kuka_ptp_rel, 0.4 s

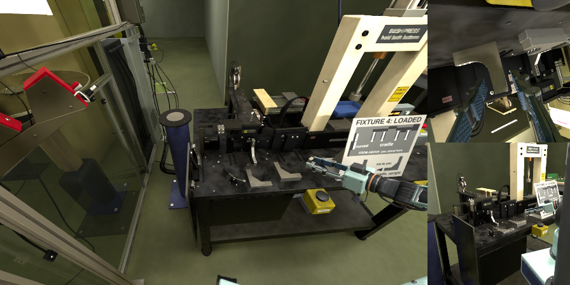R joints 68 58 37 96 52 54 -134, 589 -149 75, 61 72 -33, -76 65 0, 46. Torso joints 265. Base. Camera 2 156 611, 74 19 -65, 25 -97 0

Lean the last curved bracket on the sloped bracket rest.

PTP_REL {A1 -3.14, A2 -5.13, A3 -2.22, A4 0.98, A5 -2.04, A6 -2.89, A7 4.85}
